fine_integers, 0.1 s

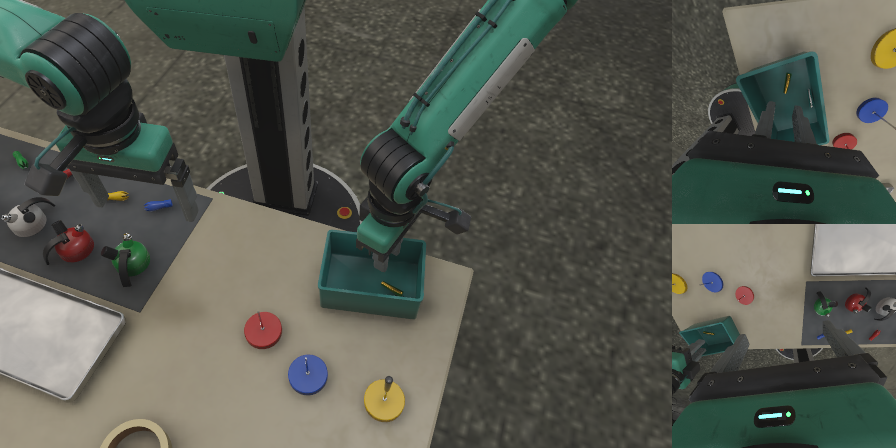R 574 67 273, 0 0 -100, 0 -100 0, 110. L 480 373 94, -1 1 -100, 91 -41 -1, 26. Camera 925 379 791, -57 -11 -81, -19 98 0
57375,6676,27267,31394,-3,-28,11000,47970,37315,9389,-26277,-16916,-21,2637

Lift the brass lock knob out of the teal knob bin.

57384,6666,27261,31405,-4,-15,11000,48036,37091,7271,-26284,-16910,-20,2638
